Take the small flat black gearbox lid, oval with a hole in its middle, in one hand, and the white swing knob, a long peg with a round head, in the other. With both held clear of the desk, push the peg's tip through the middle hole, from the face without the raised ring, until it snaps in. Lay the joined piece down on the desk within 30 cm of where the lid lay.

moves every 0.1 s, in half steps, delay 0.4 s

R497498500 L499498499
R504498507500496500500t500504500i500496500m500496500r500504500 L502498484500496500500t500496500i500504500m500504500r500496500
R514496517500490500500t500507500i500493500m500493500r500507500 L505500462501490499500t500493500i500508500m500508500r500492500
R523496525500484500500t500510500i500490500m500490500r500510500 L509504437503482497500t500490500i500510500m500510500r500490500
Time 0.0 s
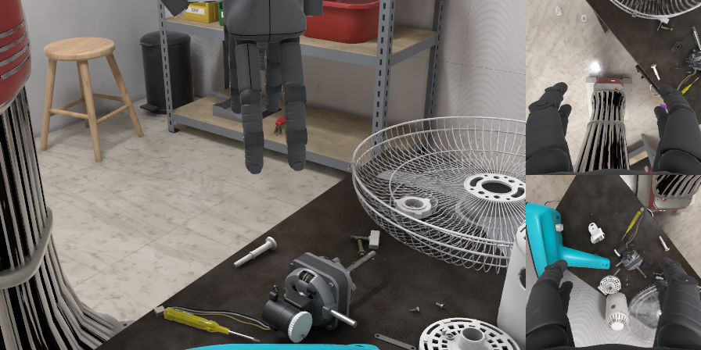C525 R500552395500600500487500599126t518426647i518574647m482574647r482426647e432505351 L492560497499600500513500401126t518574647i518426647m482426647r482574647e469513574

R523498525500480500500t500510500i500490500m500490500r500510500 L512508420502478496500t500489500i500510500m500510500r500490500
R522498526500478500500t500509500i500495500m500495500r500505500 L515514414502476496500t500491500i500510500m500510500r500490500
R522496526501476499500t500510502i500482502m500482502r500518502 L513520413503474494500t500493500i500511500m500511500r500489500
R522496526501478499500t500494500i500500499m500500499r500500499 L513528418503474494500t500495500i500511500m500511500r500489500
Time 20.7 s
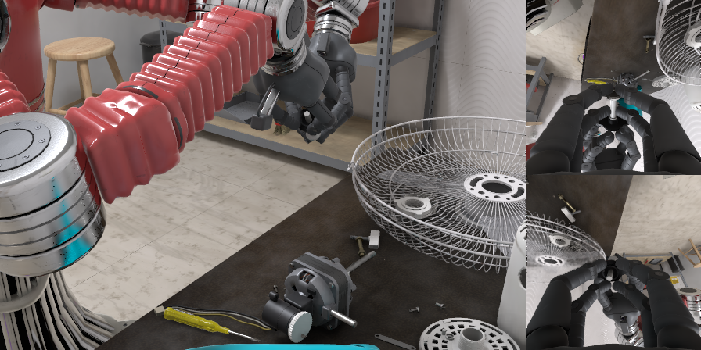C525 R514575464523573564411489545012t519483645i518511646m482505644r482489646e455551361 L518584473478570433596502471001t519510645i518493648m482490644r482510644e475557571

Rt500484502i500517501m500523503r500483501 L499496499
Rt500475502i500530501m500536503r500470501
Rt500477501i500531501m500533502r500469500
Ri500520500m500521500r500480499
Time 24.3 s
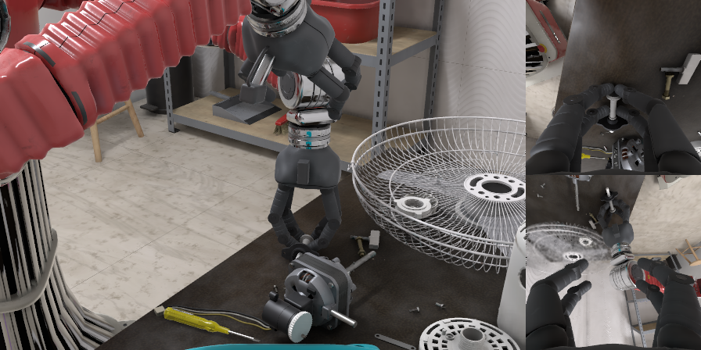C525 R513556436523573564411489545070t519457646i518543647m482543647r482457646e438541351 L514621455497599486597500477000t517509648i518493647m482488644r482512644e475553534

L499466499t501518498i500478498m500484502r500516502
L499440501t501512499i500485499m500485501r500516501
L499424501t500508500i500490500m500486501r500514501
L499420499t500506501i500493501m500487500r500513500
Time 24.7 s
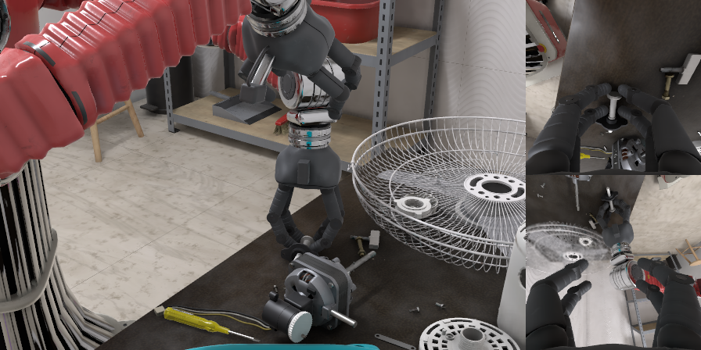C525 R513556436523573564411489545070t519457646i518543647m482543647r482457646e438541351 L514621455497599486597500477014t518517647i518486647m482483645r482517645e475554534

L499418499t500507500i500493500m500488500r500512500
L497418500t500505500i500494500m500493500r500507500
L497428500m500497500r500503500
L499442499m500501500
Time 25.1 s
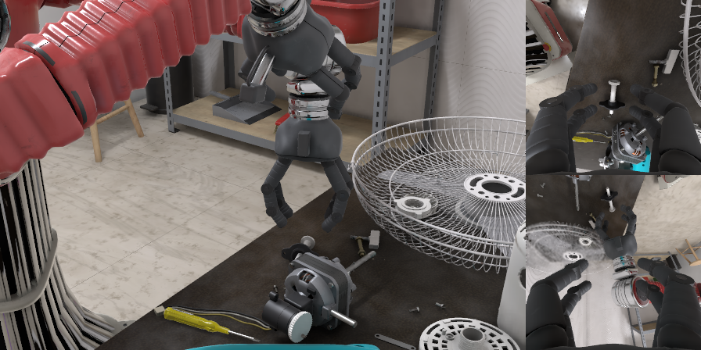C525 R513556436523573564411489545070t519457646i518543647m482543647r482457646e438541351 L514607455497599486597500477049t518533646i518467646m482464647r482537647e477546536

L499462499r500498500
L499478501m500503500r500497500
Lm500503500r500497500
Lm500503500r500497500
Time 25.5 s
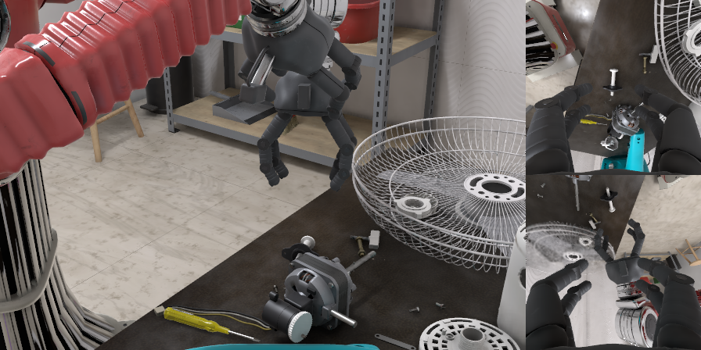C525 R513556436523573564411489545070t519457646i518543647m482543647r482457646e438541351 L514592455497599486597500477059t518538646i518462646m482457647r482543647e477538536

L499498499m500503500r500497500
Lm500502500
hold
hold
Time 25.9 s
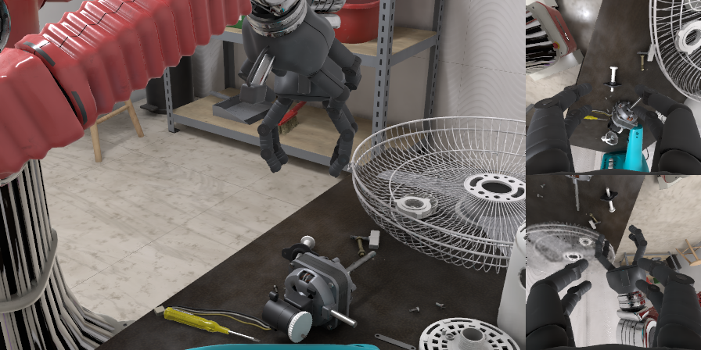C525 R513556436523573564411489545070t519457646i518543647m482543647r482457646e438541351 L514589456497599486597500477059t518538646i518462646m482460647r482540647e477536536

hold
hold
hold
hold
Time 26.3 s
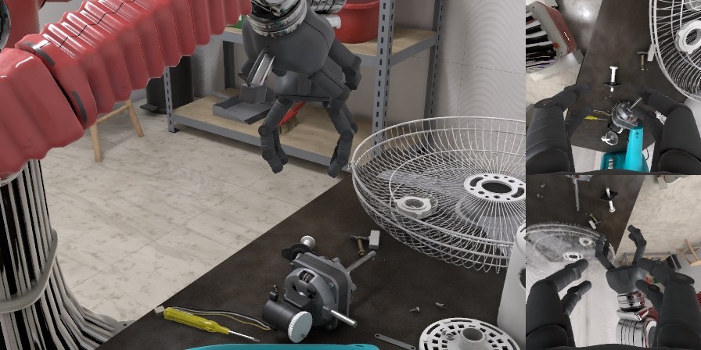C525 R513556436523573564411489545070t519457646i518543647m482543647r482457646e438541351 L514589455496599486597500477059t518538646i518462646m482462647r482538647e477536536

hold
hold
hold
hold
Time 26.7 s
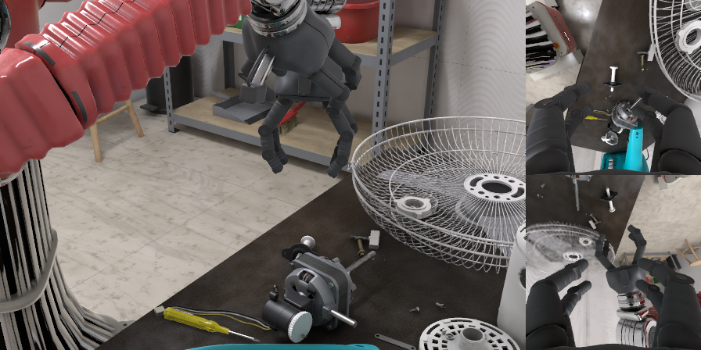C525 R513556436523573564411489545070t519457646i518543647m482543647r482457646e438541351 L514589455496599486597500477059t518538646i518462646m482462647r482538647e477536536

done
